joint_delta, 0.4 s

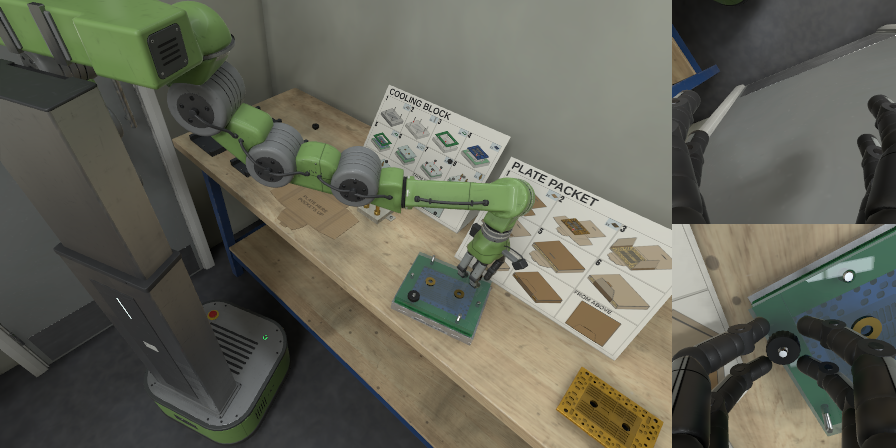R joints 76 46 22 28 141 117 -84, 223 -778 70, 1 0 -100, -85 52 0, 20, tips 18 -18 147, 18 18 147, -18 19 147, -18 -19 147. L joints 80 0 -10 126 68 -157 -57, 133 488 -8, 0 0 -100, -70 71 0, 126, tips 18 74 147, 18 -74 147, -18 -74 147, -18 74 147. Torso joints 745. Base. Camera -447 -696 832, 64 28 -71, 41 -91 0

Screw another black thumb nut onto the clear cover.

R500504497497499499500494t500504500i500496500m500496500r500505500 B500500500
